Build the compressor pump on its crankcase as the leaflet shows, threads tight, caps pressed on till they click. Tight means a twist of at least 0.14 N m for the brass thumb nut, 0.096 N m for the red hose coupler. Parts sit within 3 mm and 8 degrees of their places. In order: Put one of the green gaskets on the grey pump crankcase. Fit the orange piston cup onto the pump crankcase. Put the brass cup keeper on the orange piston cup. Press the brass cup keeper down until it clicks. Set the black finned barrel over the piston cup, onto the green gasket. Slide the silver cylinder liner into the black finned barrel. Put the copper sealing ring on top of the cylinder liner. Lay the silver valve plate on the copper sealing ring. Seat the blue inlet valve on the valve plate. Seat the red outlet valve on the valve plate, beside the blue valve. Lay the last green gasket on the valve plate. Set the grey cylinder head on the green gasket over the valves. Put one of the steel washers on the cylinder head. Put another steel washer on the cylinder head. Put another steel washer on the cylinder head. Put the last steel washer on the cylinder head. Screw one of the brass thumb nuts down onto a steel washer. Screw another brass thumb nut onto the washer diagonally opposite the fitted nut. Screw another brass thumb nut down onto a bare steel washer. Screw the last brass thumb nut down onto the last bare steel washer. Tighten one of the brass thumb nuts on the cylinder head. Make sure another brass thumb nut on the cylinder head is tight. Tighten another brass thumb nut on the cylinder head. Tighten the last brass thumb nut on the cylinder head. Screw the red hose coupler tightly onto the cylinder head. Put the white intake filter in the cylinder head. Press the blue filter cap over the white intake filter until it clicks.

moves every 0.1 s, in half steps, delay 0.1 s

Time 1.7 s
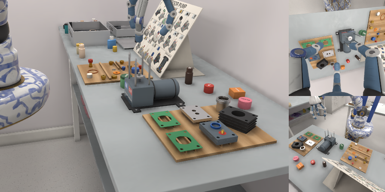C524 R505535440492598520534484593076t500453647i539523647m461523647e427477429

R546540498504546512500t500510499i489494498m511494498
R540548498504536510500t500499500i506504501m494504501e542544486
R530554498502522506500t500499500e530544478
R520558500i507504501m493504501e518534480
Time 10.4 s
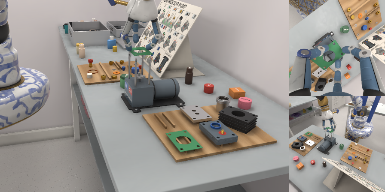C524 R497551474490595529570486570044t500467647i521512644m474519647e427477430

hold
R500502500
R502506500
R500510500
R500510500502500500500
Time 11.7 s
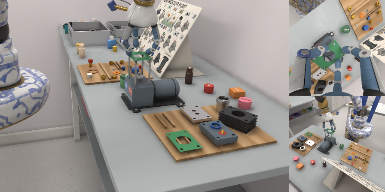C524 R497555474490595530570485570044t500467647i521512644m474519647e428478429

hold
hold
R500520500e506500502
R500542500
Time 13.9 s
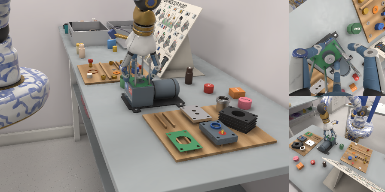C524 R497575475490595530570485570066t500458647i535520647m466520646e434484426

Rm493502501
hold
Rm493501501
R500494500
R500480500
R500460500m499500501
R500444500m504500500
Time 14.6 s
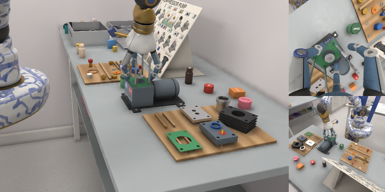C524 R497573474490595530570485570069t500459647i535520647m459521647e433484426

R500436500m505499500e482478518
R500438500e484478518
R500448502
R500462500
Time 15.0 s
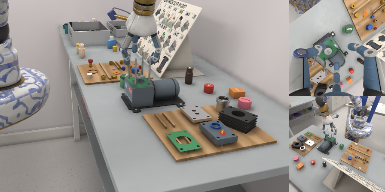C524 R497560474490595530570485570067t500459647i535520647m463521647e429479429

R500476500
hold
hold
R502500500
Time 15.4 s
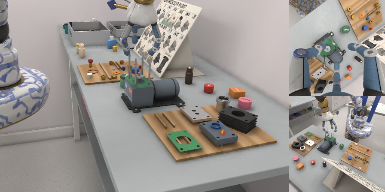C524 R497554475490595530570485570066t500459647i535520647m463520647e428477430

hold
R494492510496498498500t500506500i495497500m506497500
R484482524492494496500t500512500i490494500m511495500
R470470546486488492500t500513500i489494500m511494500
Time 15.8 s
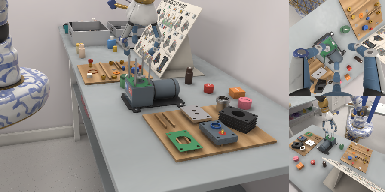C524 R497553475490595529570486570065t500460647i534520647m464520647e427477431

R458462564478484490500t500513500i489494500m512494500
R449460574474480488500t500503499i497498499m504498499
R447464576474480488500t500506498i493495497m508495497e455458578
R455470566478482492500t500503500i497498500m504497500e465470568
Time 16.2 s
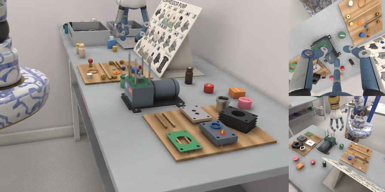C524 R488546488495599513560492580037t500475647i523514647m477514647e420468443

R468478550484486496500t500503499i497498499m503498499
R482488528490492498500t500504499i495497499m505497498
R492494512t500499500i501501500m499500500
Rt500502500i498499500m503498500
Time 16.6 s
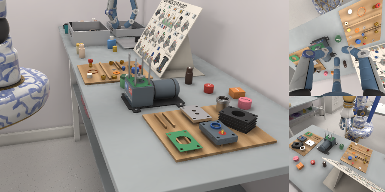C524 R481541498500600500551500586028t500478645i519511645m481511645e414463454

Rt500499502i501501502m498501502
Rt500501500i499499500m501500500
Rt500499501i501500501m499501501
R500494502502500498500
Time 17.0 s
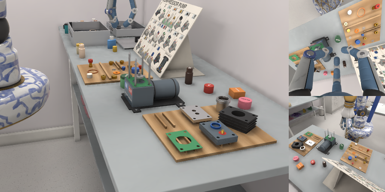C524 R480541499500600500551500586027t500478646i519511646m482510646e414463454

R500488504502500494500
R500480508502500492500e480492504
R498472514502500490500e476492504
R498468516502498486500e466490512
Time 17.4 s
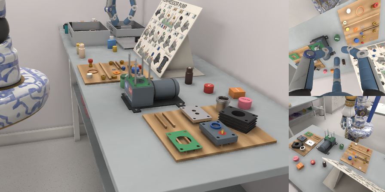C524 R480538500503600501551497586028t500478647i519511647m481511647e411462455

R496468522502498484500e460490520
R496470528500498484500e460490526
R496476532498498484500e462490534
R496484538498498486500e464490544
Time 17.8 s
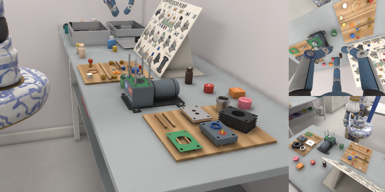C524 R480531504515599502549491587028t500478647i519511647m481511647e403460459

R496498542496496488500e472494552
R498514544494496492500e482498556
R502530544494496496500e494502560
R502544544492494498500e504504560
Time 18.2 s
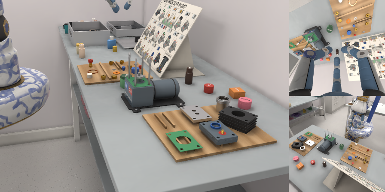C524 R479531513524597499546490588028t500478647i519511647m481511647e397458470

R504560538494496502500e518508556
R504570536496496508500e530512550
R502578530498498512500e540514544
R500582524500498514500e544516536
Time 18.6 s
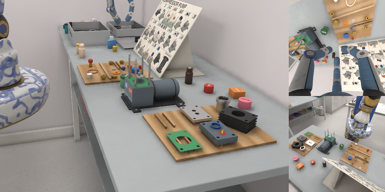C524 R480542521523597495544494590028t500478647i519511647m481511647e400460484

R498580520502498514500e546516526
R496574516504500514500e548516516
R492566514506502514500e546516510
R492556512506502514500e542514504
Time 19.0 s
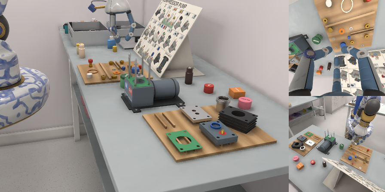C524 R479562527511599495543500590028t500478647i519511647m481511647e411464490

R492544508506500512500e536512500
R494534506506500508500e526510498
R496522506504502506500e518508496
R498510504
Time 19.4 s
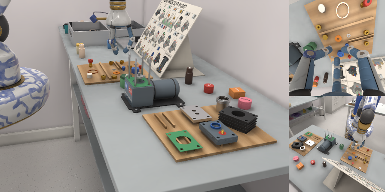C524 R477573529502600499544500590028t500478647i519511647m481511647e419467491

R500504500502500502500
hold
hold
R498500500
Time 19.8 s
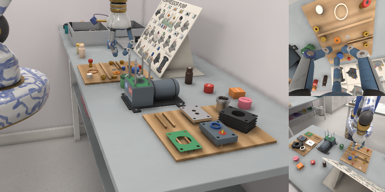C524 R476574530500600500544500590028t500478647i519511647m481511647e420467491

R494514500
R490528500
R490540500500498500500
R492544500
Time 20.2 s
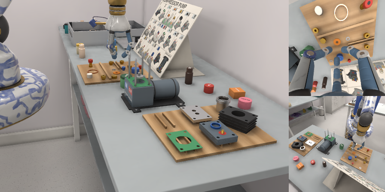C524 R475578530500600500544500590028t500478647i519511647m481511647e421468491

R496546500
R498544500
R500538500
R500528500
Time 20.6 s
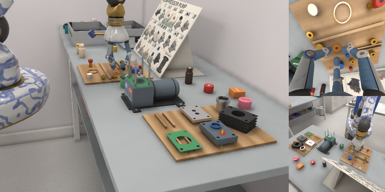C524 R474588530500600500544500590028t500478647i519511647m481511647e425471494

R500516500
hold
hold
hold
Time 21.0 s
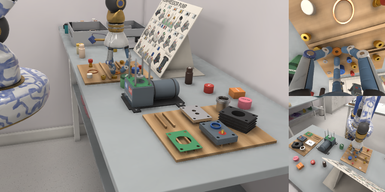C524 R474592530500600500544500590028t500478647i519511647m481511647e426472496

hold
R500502500
hold
R500502500
R500502498
R500502498
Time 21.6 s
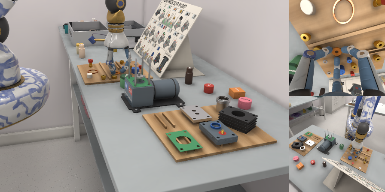C524 R474592530500600500544500590028t500478647i519511647m481511647e427472496

R500502500
hold
hold
Rt500503500i497499500m503498500
Rt500506500i496498500m505497500
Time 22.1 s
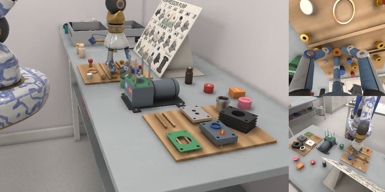C524 R474593530500600500544500590028t500478647i519511647m481511647e427473496

R500500500500498498500i495498500
Rt500506500i495497500m505497500
R500500500500500500500t500502499i498499499m502499499
Rt500504498i495497497m506497497
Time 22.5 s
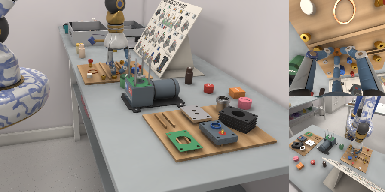C524 R474592530501600500543500590020t500483647i516509647m485509647e426472496

Rt500507497i491495496m509495496
Rt500507497i491495496m509495496
R500502500t500507498i491495496m510494496
R500502500t500508497i490494495m511494495
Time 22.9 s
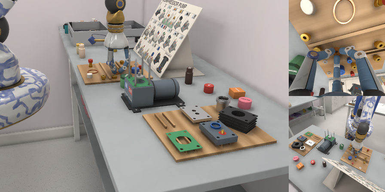C524 R474592530500600500543500590014t500486646i514508646m487507646e426472496

R500494500i489494494m511494494
R500484500t500508496
R500472500
R500462496
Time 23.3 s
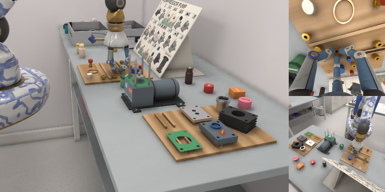C524 R474591530500600500543500590014t500486646i514507646m488507647e426472495

R506450480500502500500
R516442460500506500500
R524442438500508500500
R529446426500508500500
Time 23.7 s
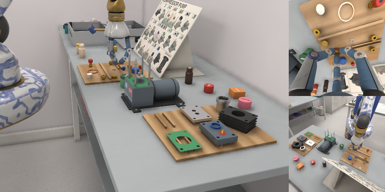C524 R476580525501600500545500589014t500486646i514507646m488507647e421468490

R529446422500508502500
R529446420498510502500
R531448422498510500500
R533448422500510500500
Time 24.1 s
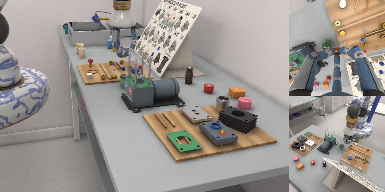C524 R482569511500600501550499587014t500486646i514507646m488507647e417464482

R531448420500510500500
R531448418498510500500
R531452418498510500500
R533458418498510500500
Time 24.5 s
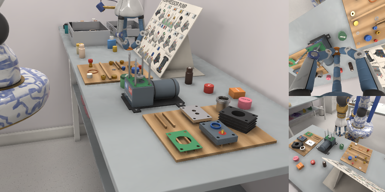C524 R490556491500600501557499582014t500486646i514507646m488507647e415463476

R535470414498510500500
R533490418500510502500
R520528446500508500500
R510560476
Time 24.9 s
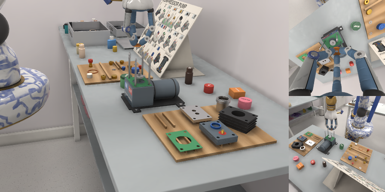C524 R497550472499600501564500577014t500486646i514507646m488507647e419464473

R502560494498500500500
R500544498
R500522500
hold
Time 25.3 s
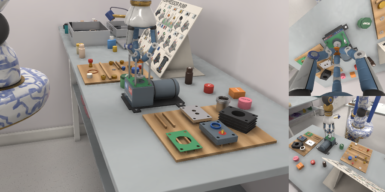C524 R498561469499600500565500576014t500486646i514507646m488507647e424466473

hold
hold
R500502500
R500506502
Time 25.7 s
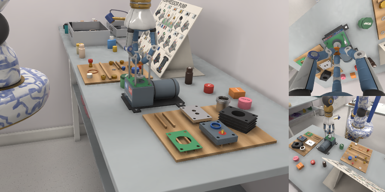C524 R498562469500600500565500576014t500486646i514507646m488507647e424466473

R500508502
R500510502
R500510502
R500508502
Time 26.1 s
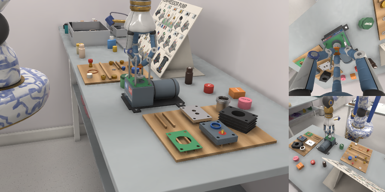C524 R498564469500600500565500576014t500486646i514507646m488507647e425466473

R500508502
R500510500
R500510500
R500510500
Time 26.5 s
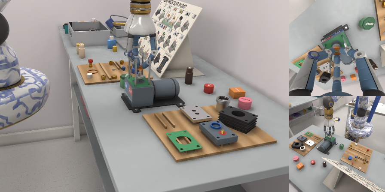C524 R498567469500600500565500576014t500486646i514507646m488507647e426467473

R500510500
R500508500
R500508500
R500508500
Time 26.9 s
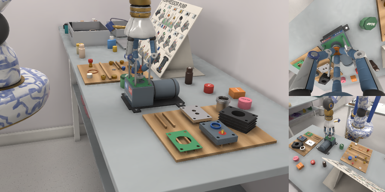C524 R498569470500600500565500576014t500486646i514507646m488507647e427467473

R500506500
R500508500
R500510500
R500498500
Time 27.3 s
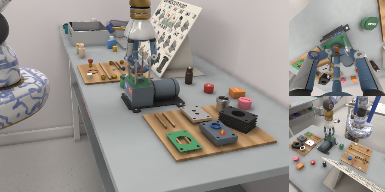C524 R498570469500600500565500576014t500486646i514507646m488507646e427467473

hold
hold
Ri496498498
Rt500502499
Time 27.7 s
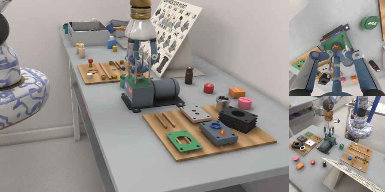C524 R499570469500600500565500576002t500492643i505504642m489506646e427468473

hold
Ri498498499m506497497
R500502500t500495503i507504504m496503503
R500508500t500499503i503502504m499501503
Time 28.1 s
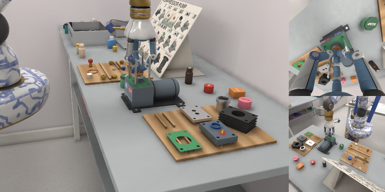C524 R498570470500600500565500576000t500492644i506503642m493504644e427467473

R500512500
R500514500t500502501i499500502m501499502
R500516500t500504501i498499501m502498501
R500514500t500499501i497498501m501499501
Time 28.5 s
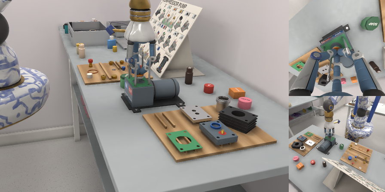C524 R498571469500600500565500576002t500491646i509505646m493504646e428468473

R500516502i497498500m498501500
R500520502t500501499i499499499m501498499
Rt500505498i495497497m506496497
R500520500t500507498i494497497m507496497
Rt500506498
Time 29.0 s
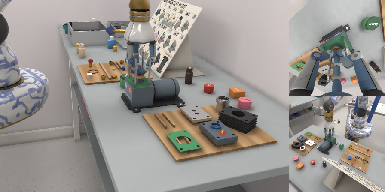C524 R498571469500600500565500576000t500492646i507504646m493504646e428468473

hold
Rm506495497
R500516502t500503499i497498498m504497498
R500508502t500501500i499500500m501499500
R500502502t500499500i501500500m499500500
R500502502t500498500i501501500m498501500
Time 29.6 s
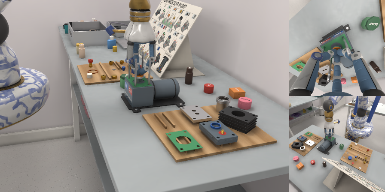C524 R498571469500600500565500576000t500492646i507505646m494505646e428468473

Rt500498500i502501500
Rt500497500i503502500m498502500
R500498500t500491500i507504500m492504500
R500486500t500484500i511506500m487507500
R500466500
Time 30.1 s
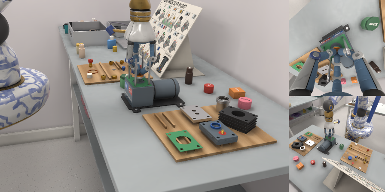C524 R498571470500600500565500576008t500488646i510507646m491507646e428468473

R500438500t500493501m493503501
R496418506500498500500
R488416522500494500500
R478434544500488500500t500501500
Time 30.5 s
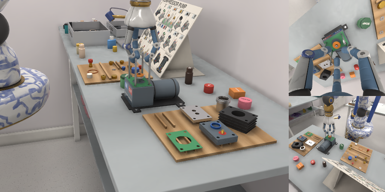C524 R498561470500600500565500576031t500475646i519511646m480512646e423465473

R467472570500480500500
R461510584500476502500
R463538582500478502500
R465554574502480500500
